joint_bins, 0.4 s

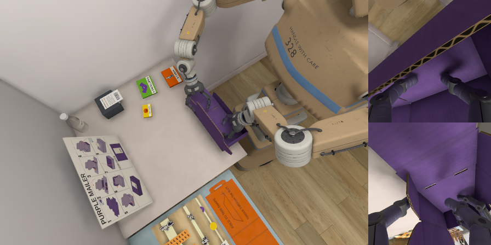R joints 77 29 -100 76 -46 17 -20, 433 -111 56, -3 57 -82, -93 28 24, 51, tips 0 -34 146, 0 33 147. L joints 85 -3 -123 100 -51 -37 71, 368 25 19, 40 -19 -90, 44 90 1, 37, tips 0 27 146, 0 -27 146. Torso joints 505. Base. Camera 603 254 971, -7 -34 -94, -92 39 -7

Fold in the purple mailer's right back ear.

114 135 142 180 135 73 175 102 128 128 128 128 128 128 128 128 128 128 128 128 128 129 128 129 128 128 127 128 128 128 128 128
